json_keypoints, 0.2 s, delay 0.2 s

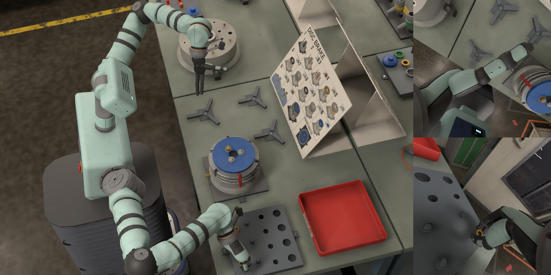R 401 -483 925, 0 0 -100, 35 -94 0, 12, tips 13 27 104, 18 52 105, 3 53 105. L 419 111 1112, -21 -89 -42, 9 -44 89, 71, tips 101 -4 42, 19 -89 104, 4 -85 108. Base. Camera 246 -1158 2545, 8 59 -80, 97 -23 -7
{"right": {"points": [400.8, -482.7, 1045.3, 395.2, -467.8, 925.3, 406.5, -498.0, 925.4], "thumb": [12.9, 27.4, 103.7], "index": [17.5, 51.8, 104.9], "middle": [3.3, 52.5, 104.8]}, "left": {"points": [444.1, 217.1, 1161.9, 423.2, 90.7, 1152.9, 415.1, 130.8, 1071.3], "thumb": [100.8, -3.6, 42.3], "index": [19.2, -89.4, 104.0], "middle": [3.9, -85.4, 107.8]}, "base": [0.0, 0.0, 0.000]}

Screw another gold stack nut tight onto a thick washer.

{"right": {"points": [406.5, -460.2, 1082.5, 401.9, -451.3, 962.5, 410.9, -469.2, 962.5], "thumb": [13.4, 33.4, 102.4], "index": [17.6, 47.4, 103.8], "middle": [3.3, 49.9, 104.0]}, "left": {"points": [443.9, 217.1, 1161.9, 423.0, 90.7, 1153.1, 414.9, 130.9, 1071.3], "thumb": [101.0, -3.7, 42.1], "index": [19.1, -89.9, 104.0], "middle": [3.8, -86.2, 107.1]}, "base": [0.2, 0.0, 0.000]}
